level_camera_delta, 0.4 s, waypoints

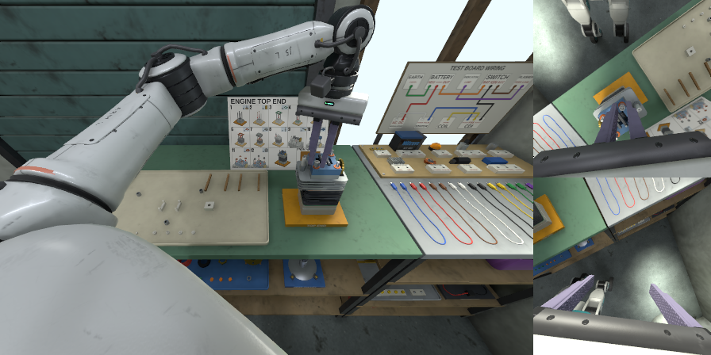R 438 207 25, 0 100 0, 83 0 -56, 128. L 132 275 373, 0 100 0, -90 0 44, 19. Base. Head 34 42. Camera 506, 0 67 74, 100 0 0

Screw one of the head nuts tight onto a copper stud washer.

R500500500 L500500500500402500500 B500500500
